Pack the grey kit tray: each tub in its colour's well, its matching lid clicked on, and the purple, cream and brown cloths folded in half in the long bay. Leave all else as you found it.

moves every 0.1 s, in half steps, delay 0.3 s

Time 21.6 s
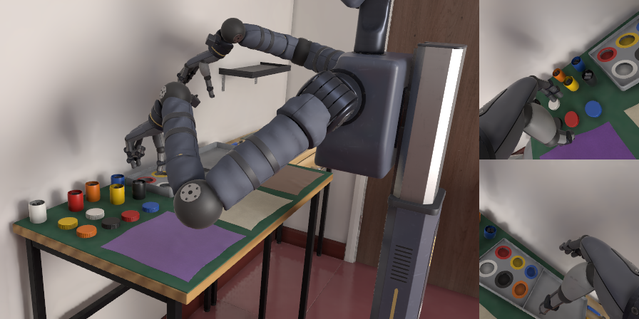C518 R468565610494600502409494541096t515488623i521606624m504606625r487607622l472604602e555534650 L442601535501600500587499450062t515493624i524415626m506416625r490460566l478461560e482592454

R562538550502490504500 L484508539m500499500r500500501
R563540552502490506500 L486508538t500503500
R563540552502490506500 L486510538
R562540550502490506500 L485512537
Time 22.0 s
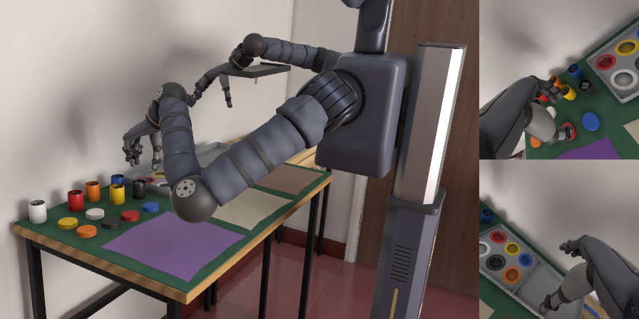C518 R481573621490599503406489533096t515488623i521606624m504606625r487607622l472604602e574541659 L438603543501600500587499450054t515487624i524417626m506418625r490460566l478461559e479593463

R560540551502488506500 L484514535
R559542549500488506500 L486518534
R559546547500490506500 L488522533
R555556542501488508500 L489524531
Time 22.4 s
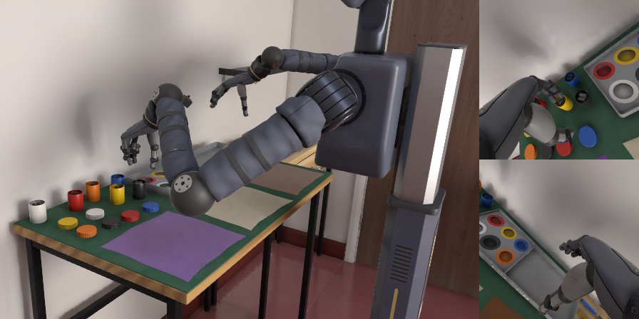C518 R495582632485599504405485526096t515488623i521606624m504606625r487607622l472604602e596546663 L435605552501600500587499450057t515489624i524417626m506417625r490460566l478461560e478593471

R547562535502486510500 L488526529
R536562524502488510500 L490526524
R525556513502490510500 L493522518
R516546506501492508500 L495518513
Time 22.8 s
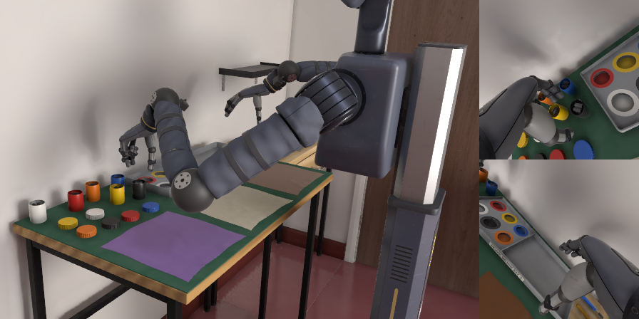C518 R507593642479598503404479517096t515488623i521606624m504606625r487607622l472604602e618548661 L432610559501600500587499450057t515489624i524417626m506417625r490460566l478461560e478594477

R509532505500494506500 L497514508
R503516503
L500502500
R502500499
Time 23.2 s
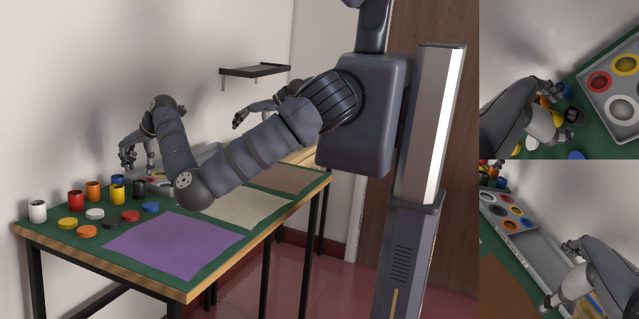C518 R513605646472596503404472509096t515488623i521606624m504606625r487607622l472604602e627549658 L430615563501600500587500450057t515489624i524417626m506417625r490460566l478461560e478595481

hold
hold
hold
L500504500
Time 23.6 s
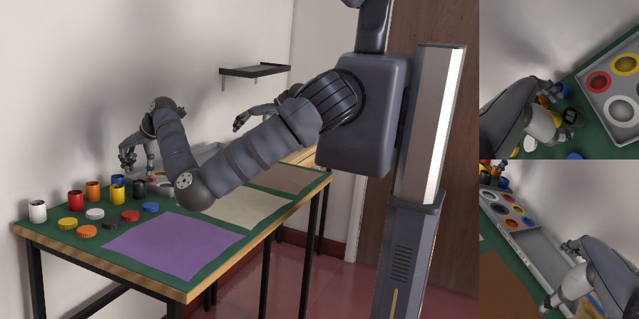C518 R514607646471596502405471507096t515488623i521606624m504606625r487607622l472604602e628549658 L430616564501600500587500450057t515489624i524417626m506417625r490460566l478461560e478596481

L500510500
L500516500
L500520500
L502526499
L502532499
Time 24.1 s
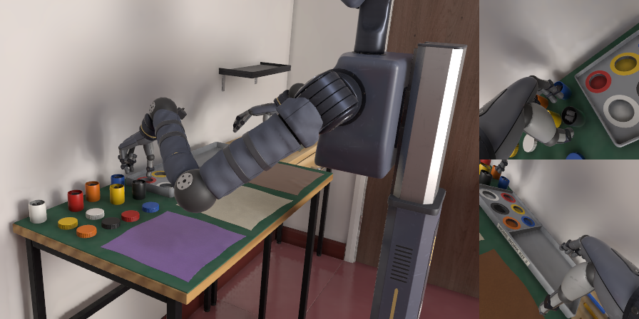C518 R514607646471596502405471508096t515488623i521606624m504606625r487607622l472604602e628549658 L430617564500600500587500450057t515489624i524417626m506417625r490460566l478461560e479596481

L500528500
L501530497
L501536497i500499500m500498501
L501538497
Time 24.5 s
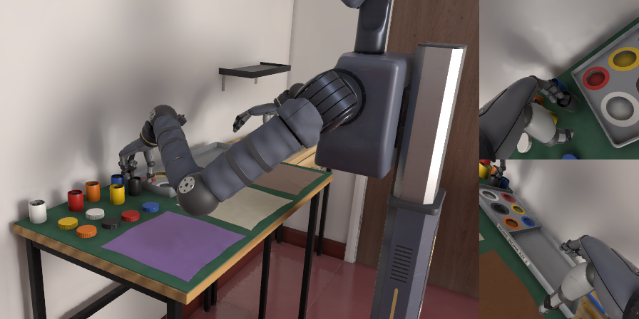C518 R514607646471596502405471507096t515488623i521606624m504606625r487607622l472604602e628549658 L430621564500600501587500450057t515489624i524418626m506418625r490460566l478461560e480598480

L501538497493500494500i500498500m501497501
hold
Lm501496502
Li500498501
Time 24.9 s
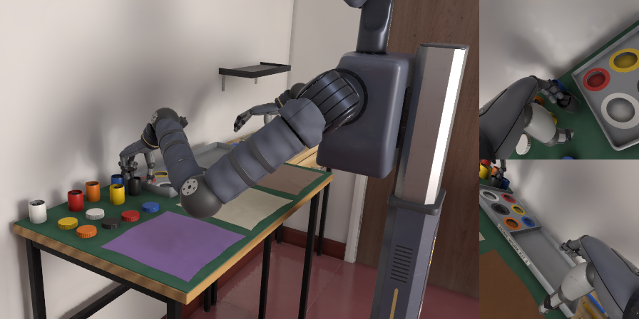C518 R514606646470595502405470507096t515488623i521606624m504606625r487607622l472604602e628549658 L430622564497600503587504450056t515489624i524418625m506418624r490460566l478461560e481599479

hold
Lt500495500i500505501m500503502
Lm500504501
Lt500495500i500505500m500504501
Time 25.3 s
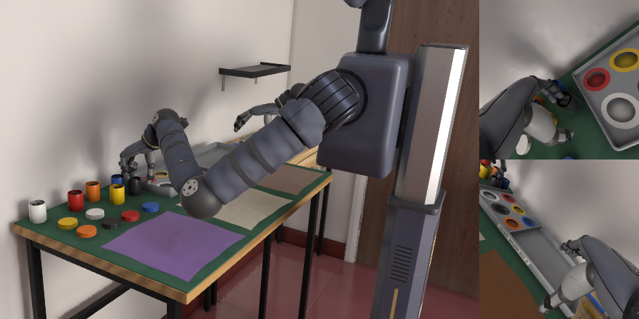C518 R514607646470596502405470507096t515488623i521606624m504606625r487607622l472604602e628549658 L430622564496600503586505450057t515490624i524417625m506418624r490460566l478461560e481599479

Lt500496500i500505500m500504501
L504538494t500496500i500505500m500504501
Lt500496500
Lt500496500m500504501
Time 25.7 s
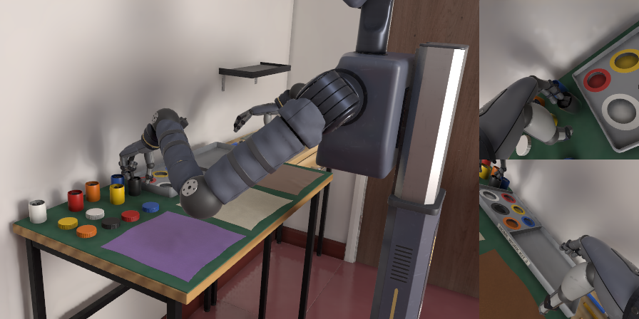C518 R514607646471596502405470507096t515488623i521606624m504606625r487607622l472604602e628549658 L430622564496600503586505450049t515484624i524420625m506421624r490460566l478461560e481599479

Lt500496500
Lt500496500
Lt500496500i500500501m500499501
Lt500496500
